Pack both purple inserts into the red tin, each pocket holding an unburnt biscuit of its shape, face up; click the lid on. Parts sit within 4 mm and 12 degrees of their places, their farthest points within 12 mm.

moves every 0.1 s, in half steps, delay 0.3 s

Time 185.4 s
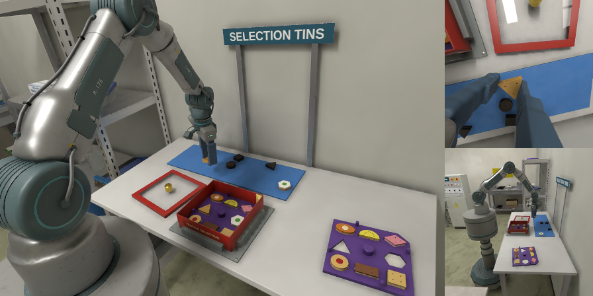C528 R468630478497600508453491588037e444495414

R572498420498496499500
R572498420
R570498421
R569498421501498498500
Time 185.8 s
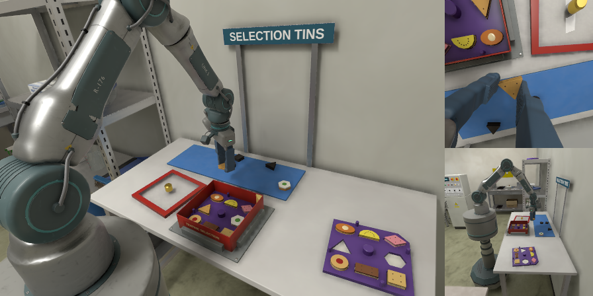C528 R484629460496600508452491587037e453491405

R571498420
R570498419498498499500
R569500421498496499500
R570506422
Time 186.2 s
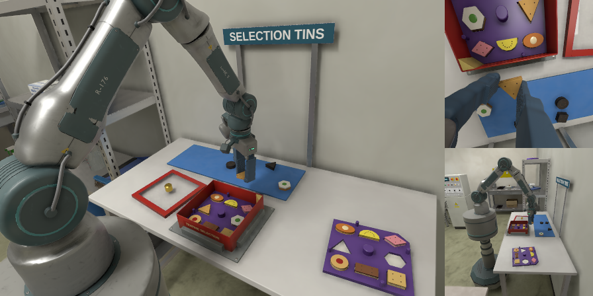C528 R500629443495600508450491586037e462489396

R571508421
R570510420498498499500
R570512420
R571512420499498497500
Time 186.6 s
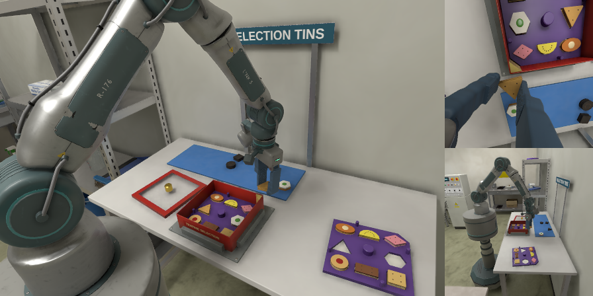C528 R515629426495600508448491585037e471490387

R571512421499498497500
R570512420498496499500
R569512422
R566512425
